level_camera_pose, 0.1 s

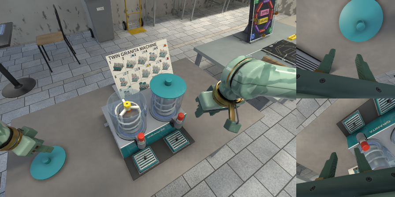R 195 390 277, -5 97 25, -99 -1 -16, 41. L -396 518 214, 14 96 25, -88 1 47, 49. Base. Head 0 49. Camera 657, 0 75 66, 100 0 0
R549598319495597525401499484041 L401629303514596525412501547049 B500500500 E500500

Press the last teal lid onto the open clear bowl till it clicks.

L392633298512597522411501546049
